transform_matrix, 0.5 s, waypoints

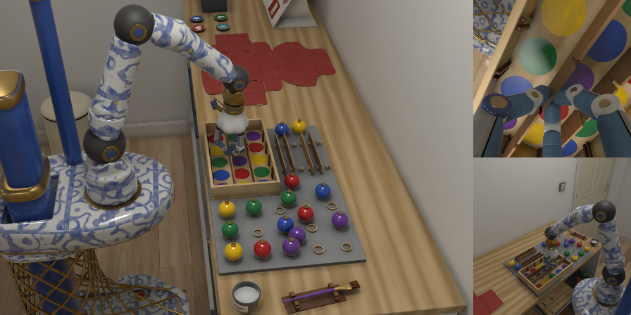R 406 97 75, -6 2 -100, 100 3 -6, 1, tips 0 -10 147, 7 4 145, -6 4 146. Base. Camera 254 -1313 1191, 9 77 -63, 99 -12 0
matrix: -0.027 0.998 -0.057 0.406 0.999 0.029 0.021 0.097 0.023 -0.056 -0.998 0.075; gripper: 0.001; thumb: 0.000 -0.010 0.147; index: 0.007 0.004 0.145; middle: -0.006 0.004 0.146
base: 0.000 0.000 0.000

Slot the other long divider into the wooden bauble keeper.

matrix: -0.027 0.998 -0.057 0.405 0.999 0.028 0.021 0.097 0.023 -0.056 -0.998 0.061; gripper: 0.000; thumb: -0.001 0.003 0.140; index: 0.002 -0.004 0.140; middle: 0.000 -0.007 0.140
